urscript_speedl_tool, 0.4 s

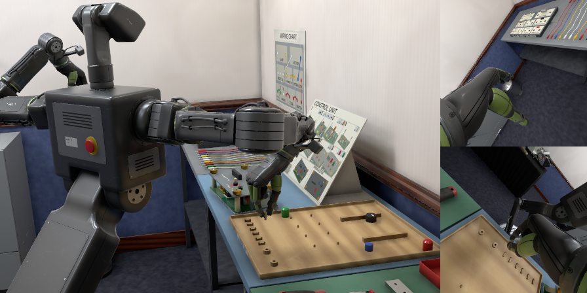R 90 466 1160, -1 100 -1, -91 -1 -41, 0, tips 15 38 124, 16 58 125, 7 45 63, -10 43 56, -22 41 51. L -535 257 1849, 0 100 0, -31 0 -95, 96, tips 15 12 123, 21 -106 124, 4 -106 125, -13 -107 122, -28 -104 102. Base. Camera 579, -1 25 97, 100 5 0

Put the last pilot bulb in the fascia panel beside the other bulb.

speedl(in_tool([-0.227, -0.058, -0.041, 0.01, 0.02, 0.08]), a=5) # right
rq_move(255) # right
set_thumb([0.000, 0.000, 0.000]) # right
set_index([0.000, 0.000, 0.000]) # right
set_middle([0.000, 0.000, 0.000]) # right
set_ring([0.000, 0.000, 0.000]) # right
set_little([0.000, 0.000, 0.000]) # right
speedl(in_tool([0.000, 0.000, 0.000, 0.00, 0.00, 0.00]), a=5) # left
rq_move(0) # left
set_thumb([0.000, 0.000, 0.000]) # left
set_index([0.000, 0.000, 0.000]) # left
set_middle([0.000, 0.000, 0.000]) # left
set_ring([0.000, 0.000, 0.000]) # left
set_little([0.000, 0.000, 0.000]) # left
set_base([0.000, 0.000, 0.000])
